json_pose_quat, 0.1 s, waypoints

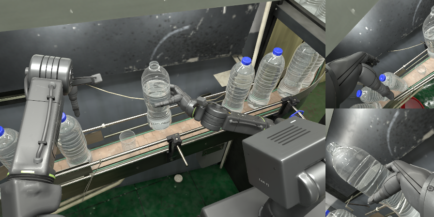R 552 77 1161, 31 95 0, 95 -31 0, 75, tips 10 -3 105, 16 86 105, 3 83 105, -11 83 103, -23 88 85. L 488 329 1312, 0 0 -100, -100 0 0, 81, tips 13 10 103, 18 -89 104, 3 -90 105, -11 -90 102, -24 -88 86. Camera -32 289 1842, 59 -24 -77, -37 -93 0
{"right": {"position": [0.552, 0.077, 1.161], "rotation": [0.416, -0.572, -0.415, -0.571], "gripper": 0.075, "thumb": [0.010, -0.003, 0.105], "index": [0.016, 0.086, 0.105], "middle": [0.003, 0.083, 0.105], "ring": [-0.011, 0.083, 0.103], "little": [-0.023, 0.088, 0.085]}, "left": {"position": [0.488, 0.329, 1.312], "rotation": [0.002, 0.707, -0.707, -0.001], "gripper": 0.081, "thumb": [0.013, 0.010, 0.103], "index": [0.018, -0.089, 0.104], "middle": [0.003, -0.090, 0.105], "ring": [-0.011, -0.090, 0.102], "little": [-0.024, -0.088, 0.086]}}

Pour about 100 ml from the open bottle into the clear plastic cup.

{"right": {"position": [0.546, 0.085, 1.186], "rotation": [0.416, -0.572, -0.416, -0.572], "gripper": 0.060, "thumb": [0.016, 0.034, 0.105], "index": [0.016, 0.069, 0.108], "middle": [0.003, 0.070, 0.105], "ring": [-0.010, 0.077, 0.104]}, "left": {"position": [0.486, 0.328, 1.313], "rotation": [0.001, 0.708, -0.707, 0.000]}}
